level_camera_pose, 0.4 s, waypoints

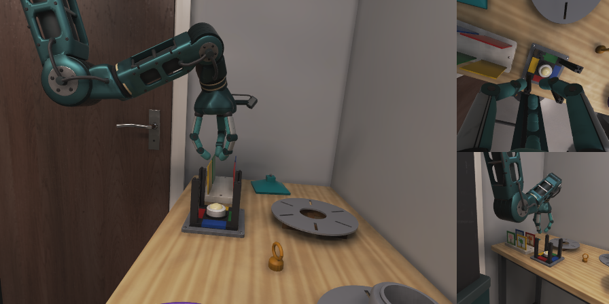R -21 121 603, 7 100 -1, -24 1 -97, 26, tips 0 -21 152, 19 11 152, -18 11 152. Base. Camera 275, 1 19 98, 100 -7 0
R495530401507600499476501403026t500500500i500500500m500500500 B500500500

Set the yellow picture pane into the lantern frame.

R490530426501600500536499407018t500503500i498499500m502499500
